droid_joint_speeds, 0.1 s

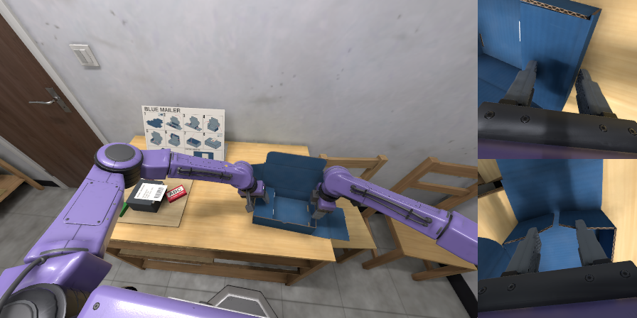R joints 76 55 84 103 -77 -88 -12, 484 -243 79, 2 0 -100, -100 4 -2, 50. L joints 88 23 65 93 -79 -48 81, 494 -18 73, 11 -38 -92, 4 92 -38, 55. Torso joints 795. Base. Head 9 48. Camera 124 13 730, 66 10 -74, 16 -99 0

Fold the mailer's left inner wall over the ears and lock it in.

[0.01, 0.01, 0.00, 0.01, 0.02, -0.01, 0.00, 0.47, -0.04, -0.21, -0.23, 0.36, -2.01, -0.44, 2.06, 0.41, -0.008, 0.000, 0.000, 0.00, 0.00, 0.00]
